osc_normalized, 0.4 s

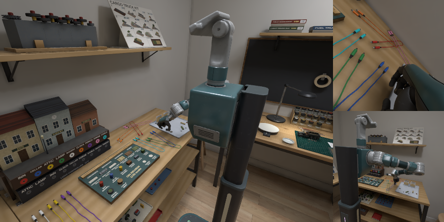R 447 -256 51, 0 -13 -99, 100 0 0, 16, tips 17 26 106, 17 69 108, 6 44 75, -10 40 66, -22 39 59. Base. Camera -118 651 680, 48 -78 -40, -85 -53 2

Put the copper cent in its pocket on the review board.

[-0.105, -0.577, -0.001, 0.060, 0.004, 0.009, 0.67, 0.000, 0.000, 0.000, 0.000, 0.000, 0.000, 0.000, 0.000, 0.000, 0.000, 0.000, 0.000, 0.000, 0.000, 0.000, 0.000, 0.000, 0.000]
